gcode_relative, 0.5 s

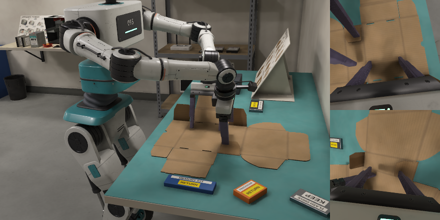R 569 -126 844, -2 37 -93, 6 -93 -37, 100. L 472 -65 818, 2 -32 -95, -100 -7 0, 100. Base. Camera 804 -1227 1379, -37 85 -38, 92 38 -5

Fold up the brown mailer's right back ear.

T1 G91 G1 X-3.7 Y-32.7 Z53.7 A-9.4 B-0.1 C0.1 S100.0
T2 G91 G1 X0.0 Y0.0 Z0.0 A0.0 B0.0 C0.0 S100.0
